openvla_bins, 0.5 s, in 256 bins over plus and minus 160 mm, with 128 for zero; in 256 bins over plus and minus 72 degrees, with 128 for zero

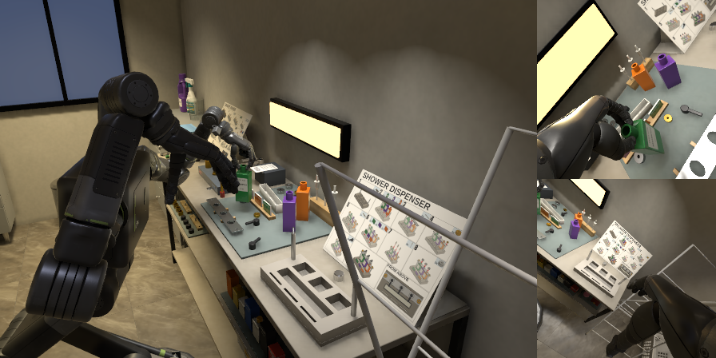R -131 24 765, 3 93 37, 86 -21 46, 96, tips 15 -12 123, 21 106 124, 4 106 125, -13 107 122, -28 104 102. L -100 -49 1572, 2 93 37, -100 4 -4, 18, tips 15 -31 124, 24 -63 125, 6 -65 125, -10 -43 56, -22 -42 51. Base. Camera 736, -2 -93 -37

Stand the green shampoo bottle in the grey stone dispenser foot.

127 128 128 128 128 128 255 128 128 128 128 128 128 128 128 128 128 128 128 128 128 128 127 122 72 128 115 125 5 129 125 126 128 130 127 128 130 127 128 128 128 128 128 128 128 128 128
